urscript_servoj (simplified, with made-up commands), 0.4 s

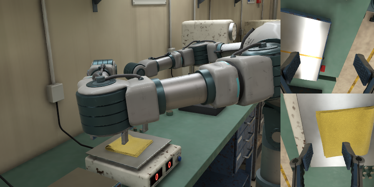R joints 83 14 -92 81 83 -85 -21, 509 -2 189, 0 0 -100, 100 -2 0, 56. L joints 83 53 -84 110 85 -91 -24, 455 244 244, 1 0 -100, -99 -16 -1, 96. Torso joints 509. Base. Camera -74 885 622, 52 -81 -27, -85 -53 -4
right: servoj([1.4431, 0.2423, -1.6123, 1.4224, 1.4559, -1.4763, -0.3677])
right: rq_move(106)
left: servoj([1.4421, 0.9317, -1.4726, 1.9220, 1.4875, -1.5837, -0.4233])
left: rq_move(0)
set_torso([0.509])
set_base([0.000, 0.000, 0.0000])

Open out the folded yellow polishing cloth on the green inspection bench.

right: servoj([1.3780, 0.1315, -1.6328, 1.2192, 1.4197, -1.4223, -0.4829])
right: rq_move(118)
left: servoj([1.4416, 0.9322, -1.4726, 1.9208, 1.4878, -1.5833, -0.4250])
